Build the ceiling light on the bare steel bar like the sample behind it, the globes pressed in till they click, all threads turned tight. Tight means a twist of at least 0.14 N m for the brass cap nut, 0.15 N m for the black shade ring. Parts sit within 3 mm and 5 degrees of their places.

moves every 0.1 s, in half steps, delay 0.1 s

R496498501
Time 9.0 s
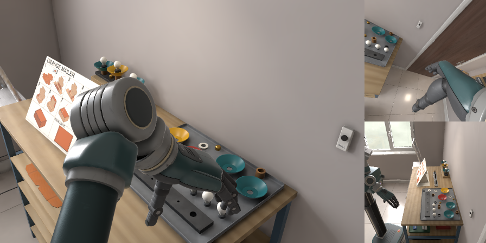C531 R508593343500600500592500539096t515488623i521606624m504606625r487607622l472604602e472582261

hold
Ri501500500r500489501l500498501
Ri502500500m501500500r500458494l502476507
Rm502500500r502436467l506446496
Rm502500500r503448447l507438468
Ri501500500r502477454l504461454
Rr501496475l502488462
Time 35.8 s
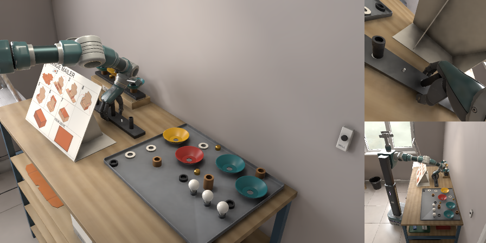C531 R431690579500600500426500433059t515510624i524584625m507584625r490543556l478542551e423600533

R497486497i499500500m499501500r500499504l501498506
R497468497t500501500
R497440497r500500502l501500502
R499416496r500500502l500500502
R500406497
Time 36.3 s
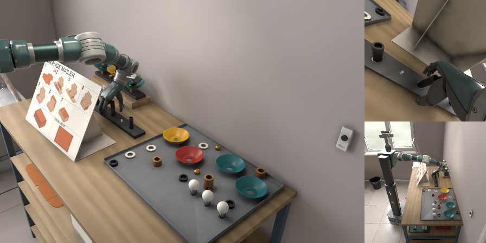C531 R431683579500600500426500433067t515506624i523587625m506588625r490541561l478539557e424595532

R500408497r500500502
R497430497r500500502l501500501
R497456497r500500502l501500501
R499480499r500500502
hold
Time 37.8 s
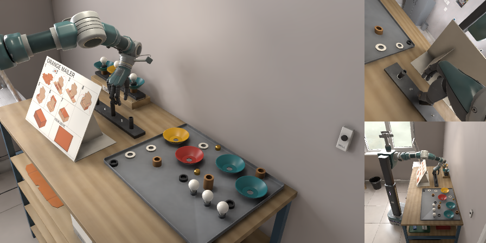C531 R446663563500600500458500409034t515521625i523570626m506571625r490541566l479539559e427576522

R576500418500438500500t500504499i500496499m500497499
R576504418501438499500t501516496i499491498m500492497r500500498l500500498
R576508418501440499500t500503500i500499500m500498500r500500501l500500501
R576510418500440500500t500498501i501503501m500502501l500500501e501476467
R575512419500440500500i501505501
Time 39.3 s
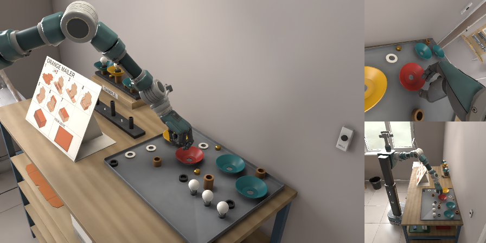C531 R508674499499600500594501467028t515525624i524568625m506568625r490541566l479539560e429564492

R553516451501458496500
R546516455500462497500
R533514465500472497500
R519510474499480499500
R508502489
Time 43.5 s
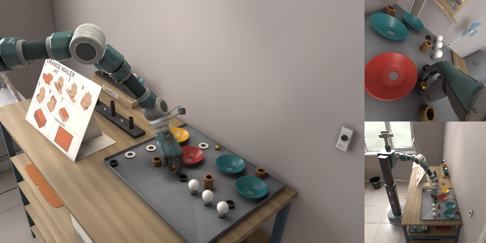C531 R501690488500600500555500416023t515527625i524565625m506565625r490541566l479539560e433579493

Rt500506498i499498499m500498499
Rt501518495i499492498m500492497r500500497l500500498
Rt503529489i498487495m500487494l501500497
Rt503530488i498485495m499485494r500500497
Rm499486494r500500497l501501497
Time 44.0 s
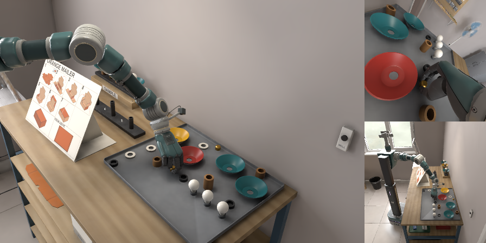C531 R501690488500600500555500416012t515533624i524560625m506561625r490541564l479539557e433580493

R496498501r500500497
R496488501t503527489l500500498
R496474501t503524490i497488495m500488494r500500497l500500498
R490448504t502519493i498490497m501491496l500500498
R482430516t501511497i499495498m501495498r500501497l500501498
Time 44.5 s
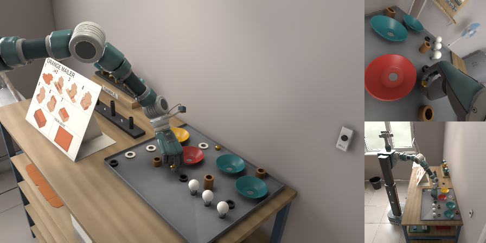C531 R501687488500600500555500416011t515534624i524560625m505561625r490540560l479540554e433578493

R464436540t501510497r500501497l500501498
R447454563t500509497m500495498l500501498
R436470580m500494497r500501498l500501498e488470521
R434476586t501514496i498493498m500492497e489478520
R432480587t502520493i498490497m500489496r499502499e492484523
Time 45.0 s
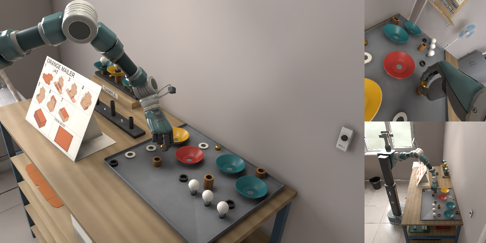C531 R490674503500600500555500417013t515533624i524560625m506561625r490542556l478541551e429563495

R431480586t503525490i497488495m500488494e493488524
R431480586t503524490e496494524
R431480586t502521492i498489496m499489495e498500526
R429484588t502520493e500508528
R429490588t502521492e502516530
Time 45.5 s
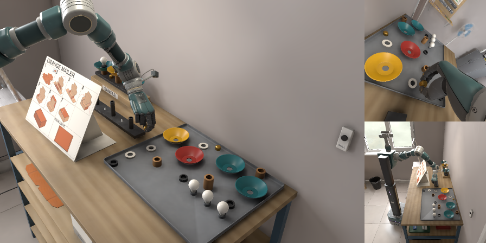C531 R473669526500600500555500416012t515534624i524560625m506561625r490543556l478542551e427559500

R432494587t502519493
R432498587t502518494i498490497m500490496
R432498587t502516495i498491497m500491496
R432500587t501515495
R434502583t501514495i498492497m501493496
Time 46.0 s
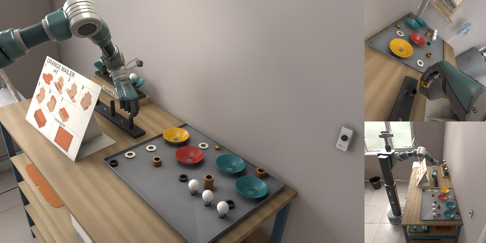C531 R455668549500600500555500416012t515533624i524560625m505561625r490543556l478542551e427564509

R439510575t501513496i498493498m501493497
R454526556t501512496m501494497
R471542536t502516495i498492497m500492497
R483542517
R490530507
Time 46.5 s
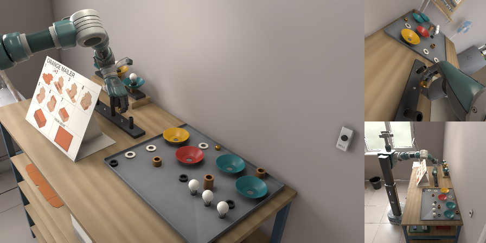C531 R443674565500600500555500416013t515533624i524560625m506561625r490543556l478542551e427575520

R496516501t502515495
hold
hold
Rt502517494
hold
hold
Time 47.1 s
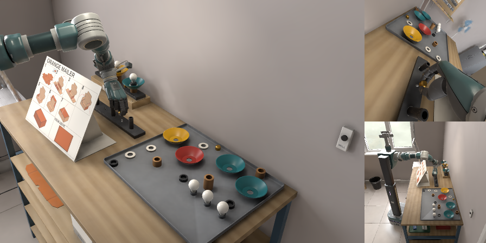C531 R443678566500600500555500416013t515533624i524560625m506561625r490543556l478542551e427579522

Rt502517494i498491497m499491496
Rt502518494i498490496
R500498494
Rm500490495
Rt502519493i498490496
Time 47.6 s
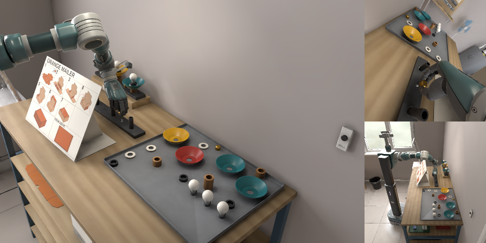C531 R443678566500600500555500416012t515533624i524560625m505561625r490543556l478542551e427578522

Rt502520493i498489496m500490495
Rt502521492m500489495
Rt502522492
R501506499
R503516500t502521492
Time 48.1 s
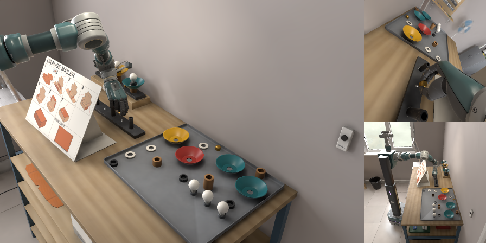C531 R443678565500600500555500416012t515533624i524559625m506561625r490543556l478542551e427578522

R501522499t502520493m500490495
R499524499t502519493
R499518499m500490496
R499510496t502518494i497490497m500491496
R499504496
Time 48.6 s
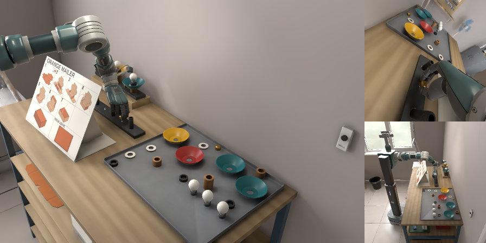C531 R443683566500600500555500416012t515533624i524559625m506561625r490543556l478542551e427581524

R499504496t501517494
R499506496t501516494i498491496m500492496
R499506496t501515496i499492497m500493497
Rt501515495
Rt502520493i498490496m500491496
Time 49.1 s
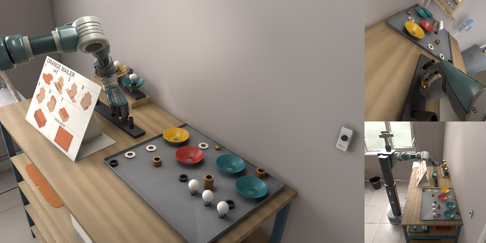C531 R443685565500600500555500416013t515532624i524559625m506560624r490543556l478542551e427582524

hold
hold
R499502496t502519493m500492496
R499504496
R499506496
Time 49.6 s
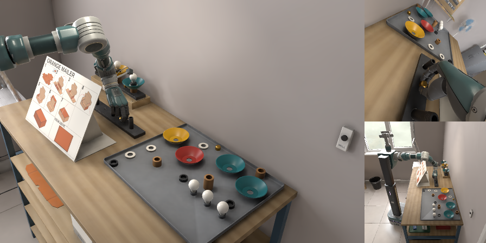C531 R443685565500600500555500416013t515532624i523559624m506560624r490543556l478542551e427582525

R499506499t502522492m499491496
Rt502525491i498489496m499490496
Rt502527489i498488495m499489495
hold
hold
R499502496499520501500t503524491i498490496m500490496
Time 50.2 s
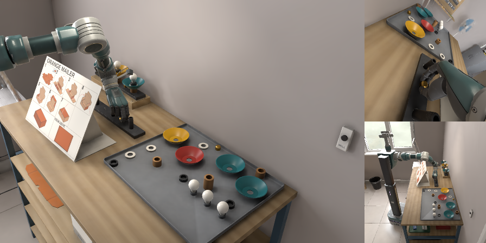C531 R443685565500600500555500416012t515532624i523558624m505560624r490543556l478542551e427583525

R499500496499544501500t502522492
R500500497500576500500t502521493i499491497m501491497
R500500497501602499500
R500500497500614500500t503520493i499492497m501492496
R501500496500616500500
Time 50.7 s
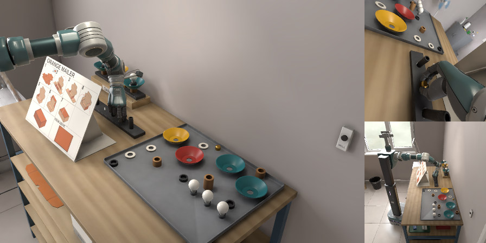C531 R444685565500600500508500400012t513532624i524558624m506561625r490543556l478542551e426588527

R501500496499616499500t504519494
R501500496499616499500t505518494
R501500496500616500500
R501500496501616499500
R501500496500616497500e509472476
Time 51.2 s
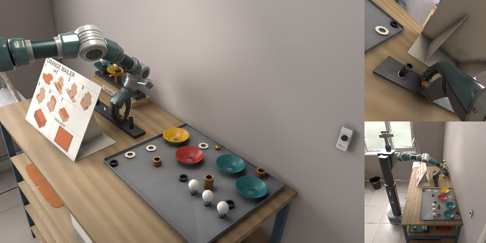C531 R444686565499600500418499443012t513533624i524558624m507561624r490543556l478542551e426590528

R501500496499618499500
R501500496500618500500
R501500496499612499500t506517494
R501500496500592497500
R501500496500566497500t504513496i498493498m499492497
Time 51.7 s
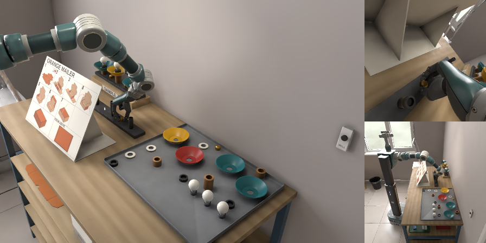C531 R443686565499600500409499541012t514533624i524559624m507562624r490543556l478542551e428578520

R501500496499534499500t500504499i499497499m500497499
R501500496500512500500t498499500i500500499m500501500
R501500496t499498500i500501500
Rt499498500i500501500m500502500
Rt500497500i500501500m500502500
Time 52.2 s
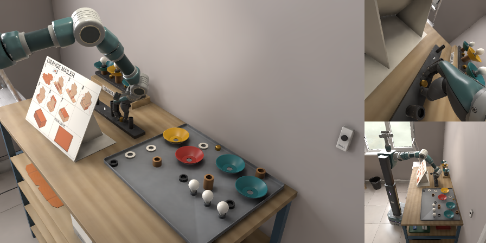C531 R443686564499600500425499566016t514532624i525562624m507564625r490543556l478542551e428573517

Rt500494500i500505500m500505500r500499501l500499501
Rt501494500i499506500m500506500r500499502
Ri499507500m500505500r500498506l501498505
Ri499504500m500502500r500499504l501499504
Ri500501500m500499500r501497504l501498504
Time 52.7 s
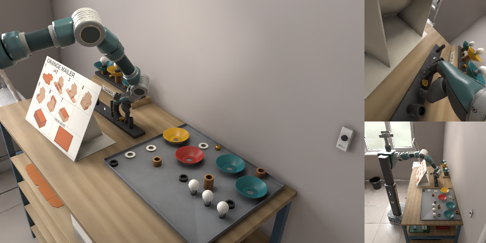C531 R444686564500600500425500566029t514526624i524568625m507571625r490542558l478540553e428573516

Rr500499505l501499503
R497498500500498500500t500499501
R499498499500482500500
R499498499500460500500l500500502
R497500500500430500500r500500501
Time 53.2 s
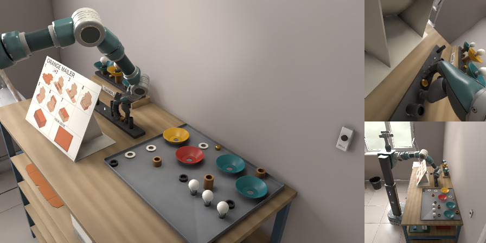C531 R444686564500600500422500562031t514524624i524569625m507570625r490540565l479539558e428574517

R496500501500408500500
R496500501500398500500
R497498500500396500500
R497498497500396500500
R497498497500396500500
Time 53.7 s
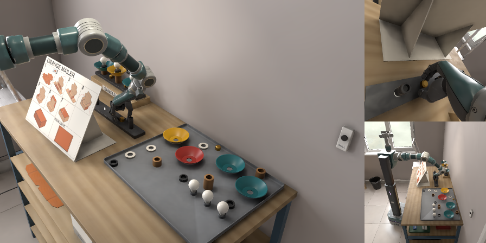C531 R444686565500600500401500487031t514524625i524569625m507570625r490540566l479539559e427585525

R499498499500394500500
R499498499500394500500
R499498499500396500500
R496498499501396499500
R497498497501396499500
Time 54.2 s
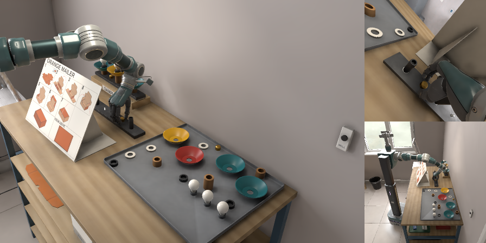C531 R444685565499600500453499412031t514524625i524569625m507570625r490540566l479539559e425590529

R497498497501396499500
R499498499500396500500e505480483
R499498499500396500500
R500498497500396500500
R499498496501400499500t501503500i500499501m500498501
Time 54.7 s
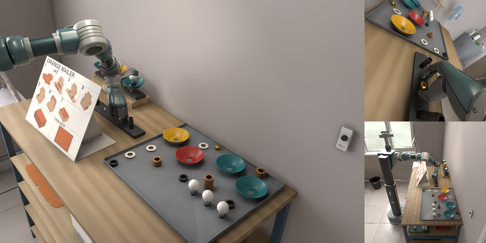C531 R443685565500600500545500411031t514524625i524569625m507570625r490540566l479539559e427584525

R499498496501420499500t501504499i500501500m499500500
R497498497500444500500t501510498i499497500m500496499r500500498l500501499
R499498499500470500500t500501500i500499500m500499500r500501500l500501500
Rt500506498i500496499m500496499r500500499l500500499
Rt501512496i499493498m500494498r500500497l501500498
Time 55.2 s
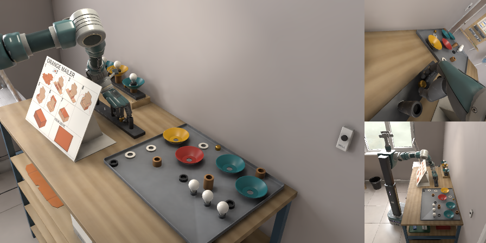C531 R443685565500600500589500455023t515529624i523568625m506567625r490540565l478539559e427575521

Rt502518494i499491498m500492497r500500497
Rt501513496i499495499m500496498r500500497l501501497
Rt501514496i500495499m500496499r500500497
R504498499t501514496l501500498
Rt501515496i499494499m500495499r500500497l500500498
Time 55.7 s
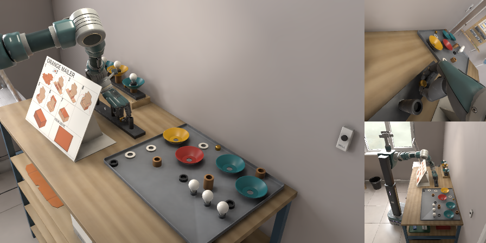C531 R443685565500600500590500456014t516533623i523562624m506562623r490540561l479540555e427575521

R503498497500504500500t501516495i499494498m499494498l500500498
R500498497500520500500i499493498r500501497l500500498
R500498497500542500500t501516495i499492498m500493498l500501498
R501498499500570500500m500495499r500501498
R501498499500592500500t503517495r500501498
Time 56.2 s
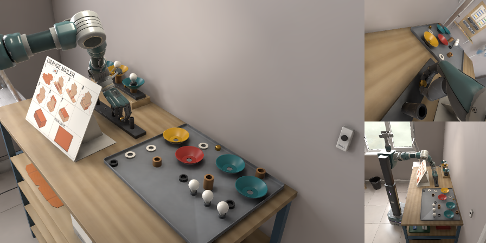C531 R443685565500600500579500439013t514534623i524562624m506561624r490541558l479540552e427577522

R500500497499604499500
R500498497499608499500t504517494m500495498r500501499l500501499
R501498496500608500500
R500500494500608500500
R500500494499608499500t504517494r499501499
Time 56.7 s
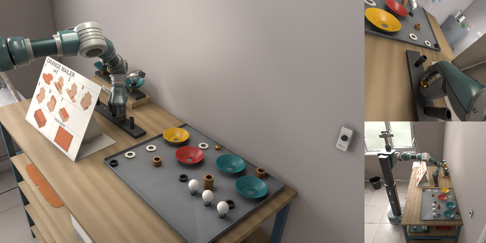C531 R444685566500600500488500401013t514534624i524562625m506561624r490542556l478542551e426589528

R499498496499606499500
R497498494500606500500
R497500494500608500500
R497498494500608500500
R499498496500606500500e507484484
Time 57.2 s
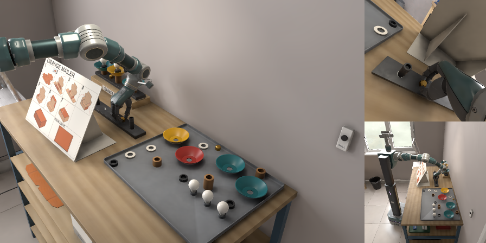C531 R444685565500600500417500444013t514534624i524562625m506561624r490543556l478542551e426590528

R499498496500606500500t505517494
R497498497500608500500
R497498497500608500500
R497498497500604500500e507458467
R497498497500584500500
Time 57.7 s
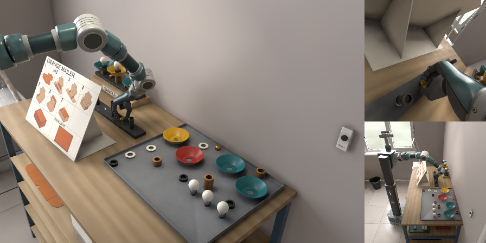C531 R444685565500600500406500535013t515534623i524562625m506561624r490543556l478542551e427580522

R496498499500560500500t503512496i498494498m500496498
R496498499500532500500t501504499i499498499m500498499
Rt500499500i500501500m500501500
Rt500499500m500501500
R497500500500502500500t500498500i500502500m500502500
